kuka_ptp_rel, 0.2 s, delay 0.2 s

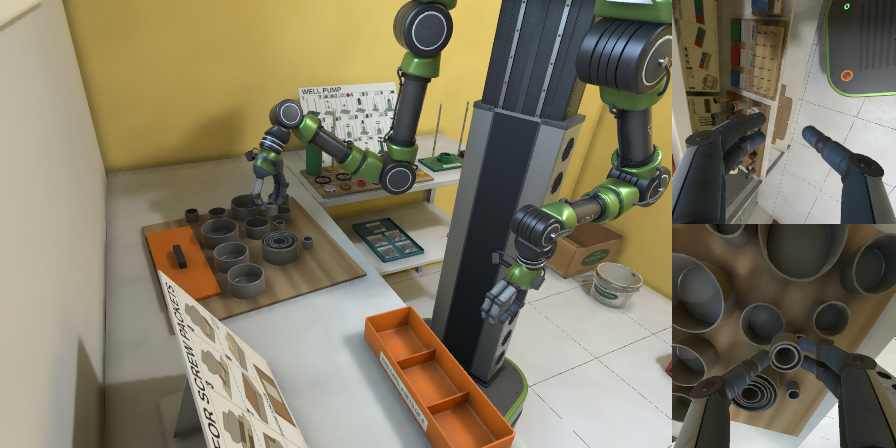R joints 38 -2 127 28 -94 142, 413 -410 903, 1 0 -100, -99 -17 -1, 28, tips 0 -23 145, 12 23 146, -12 23 147. L joints -15 -45 135 0 -103 1, 218 183 779, 44 -12 -89, -86 22 -46, 40, tips 0 29 145, 12 -28 147, -12 -28 147. Torso joints 597. Base. Camera 1026 439 1450, -62 -60 -51, -71 70 4

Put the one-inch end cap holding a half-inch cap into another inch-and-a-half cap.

R: PTP_REL {A1 1.87, A2 -1.34, A3 -0.71, A4 0.69, A5 0.83, A6 -2.46}
R: GRIP(13.8)
L: GRIP(39.4)
